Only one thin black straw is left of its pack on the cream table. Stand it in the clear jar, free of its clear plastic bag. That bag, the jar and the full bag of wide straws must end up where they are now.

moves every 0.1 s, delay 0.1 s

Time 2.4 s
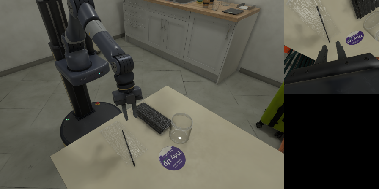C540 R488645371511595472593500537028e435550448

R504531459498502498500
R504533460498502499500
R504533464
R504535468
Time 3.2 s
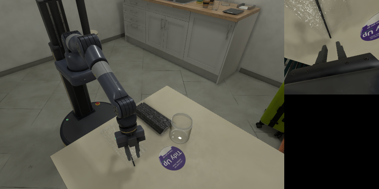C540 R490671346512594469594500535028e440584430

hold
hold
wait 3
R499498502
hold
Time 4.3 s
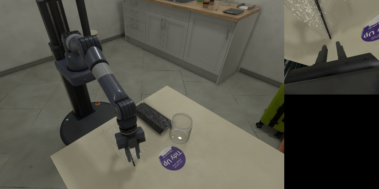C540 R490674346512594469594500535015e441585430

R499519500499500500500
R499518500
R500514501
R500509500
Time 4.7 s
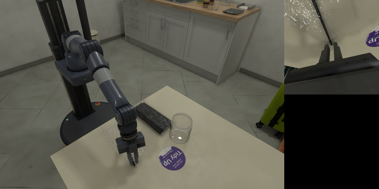C540 R490681345512594468594500535014e441590429

hold
R499501501
R499499501500501500493
hold
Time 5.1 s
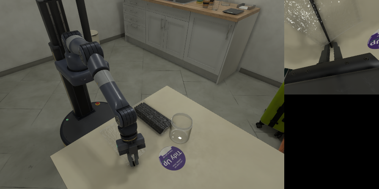C540 R490682345511594468594500534013e441591429

hold
hold
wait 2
R503494491498500499500
R506489482496499497500
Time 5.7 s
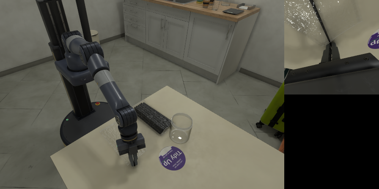C540 R490682345511594468594500534005e441593429

R508483475492499494500
R509478472489500492500
R509475473488500491500
R508475474488499491500
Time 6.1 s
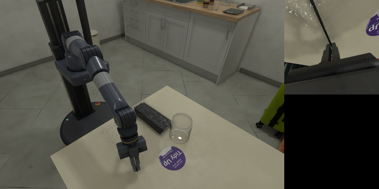C540 R494674334520588456594496535005e440595427

R508474476488499491500
R509474477487498490500
R508475478487498491500
R506476479487499492500
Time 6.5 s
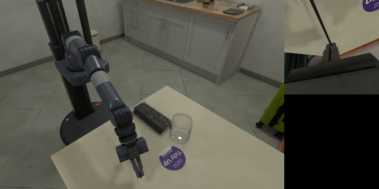C540 R499662321534572440592489539005e438593426

R506476481486499493500
R506475483486499494500
R506474484486499494500
R507472485487499494500
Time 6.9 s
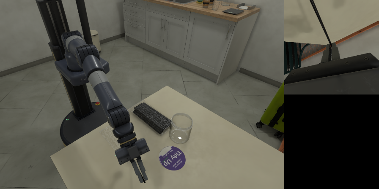C540 R501653314541557429590488542005e437593426

R512462490489498496500
R518453498490497497500
R525452510491495498500
R528458521492494498500
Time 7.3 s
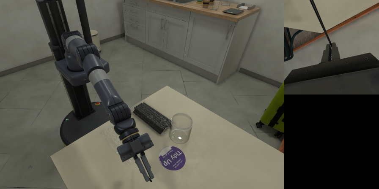C540 R508636311547542422588490547005e439588428

R531462529492494498500
R532465533492493498500
R533470536492493498500
R532473538493493498500
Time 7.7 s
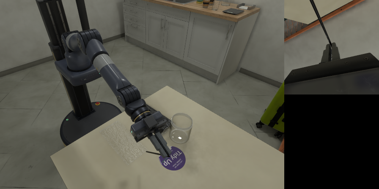C540 R522620324555531423582494557005e443574436

R533475540494493498500
R533477540494493498500
R535479542494492498500
R534482542496492498500
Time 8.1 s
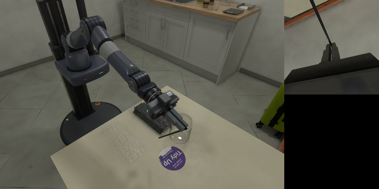C540 R539608343566521427574498567005e447565445

R534484543497492498500
R535486543497492498500
R532490539498493499500
R529492535498494499500
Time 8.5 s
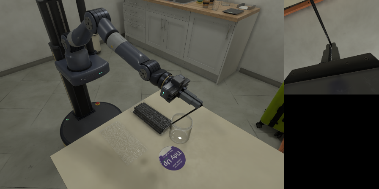C540 R554603361574516435566499575005e451561452

R522495526499496500500
R515498517500497500500
R507499508
hold
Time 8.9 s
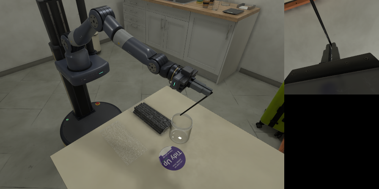C540 R561602369577516438563500578005e454561455

R499499501
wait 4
R498499500
hold
hold
hold
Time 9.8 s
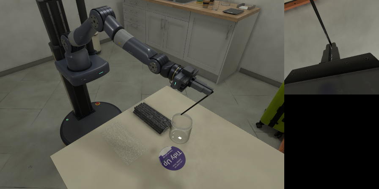C540 R561602369577516438563500578005e454561455

R498511501
R496524502
R494536503
R493541504
R493546505
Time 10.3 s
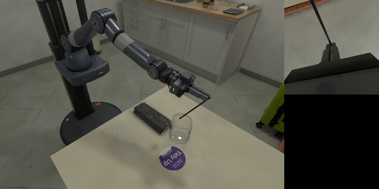C540 R559614370577516438563500578005e456566454

R494546504
R496540503
R498532501
R499522501
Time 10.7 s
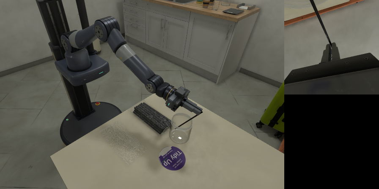C540 R558633372577516438563500578005e459574451

R499515501
R499506500
hold
R499499500
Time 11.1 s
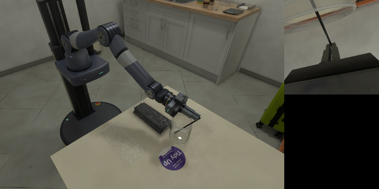C540 R558639372577516438563500578005e460577450

hold
R499499501500500500515
hold
R499498500
hold
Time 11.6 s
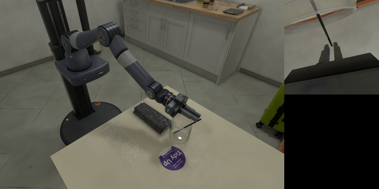C540 R558639372577516438563500578020e460577450

R497498501500500500540
R490495507500500500540
R483489513500500500540
R477481518500500500540
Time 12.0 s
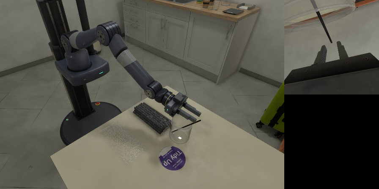C540 R555637374577516438563500578043e458572452

R474475521500500500540
R477476518500500500540
R483480513500500500540
R491489506500500500536
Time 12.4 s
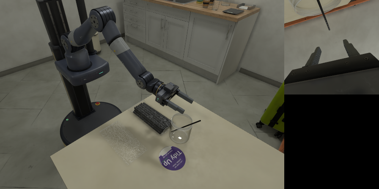C540 R545628382577516438563500578079e452558456

R497495502
hold
hold
hold
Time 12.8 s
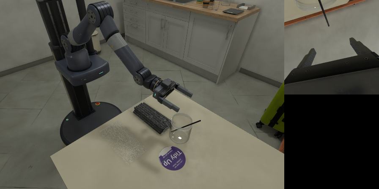C540 R544626383577516438563500578110e452557457

hold
hold
hold
hold
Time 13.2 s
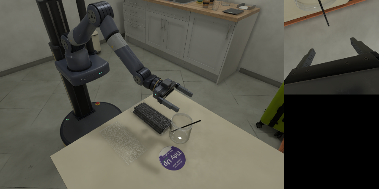C540 R544626383577516438563500578110e452557457

hold
hold
hold
hold
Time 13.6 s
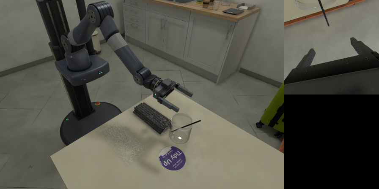C540 R544626383577516438563500578110e452557457

done
